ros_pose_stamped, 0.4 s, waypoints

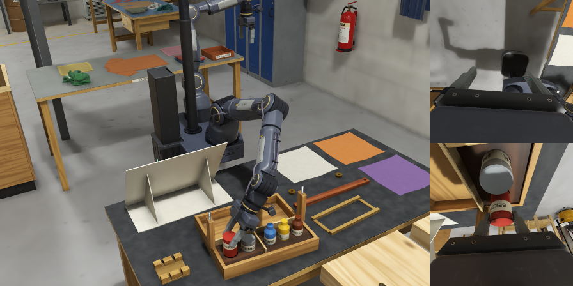R -183 -736 113, -57 3 -82, -5 -100 0, 48. L 407 271 483, 0 0 -100, 0 -100 0, 110. Base. Camera -620 -1711 1060, 33 81 -48, 92 -40 -4
right_pose: {position: {x: -0.1831, y: -0.7359, z: 0.1126}, orientation: {x: -0.954, y: 0.023, z: 0.298, w: 0.008}}
right_gripper: {position: 0.0485}
left_pose: {position: {x: 0.4073, y: 0.2713, z: 0.4827}, orientation: {x: -1.000, y: 0.000, z: 0.001, w: 0.000}}
left_gripper: {position: 0.1100}
base: {forward: 0.0000, left: 0.0000, turn_left: 0.000}

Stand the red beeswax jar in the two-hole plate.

right_pose: {position: {x: -0.1831, y: -0.7364, z: 0.1069}, orientation: {x: -0.954, y: 0.023, z: 0.298, w: 0.007}}
right_gripper: {position: 0.0457}
left_pose: {position: {x: 0.4072, y: 0.2714, z: 0.4827}, orientation: {x: -1.000, y: 0.000, z: 0.000, w: 0.000}}
base: {forward: 0.0001, left: 0.0000, turn_left: 0.001}
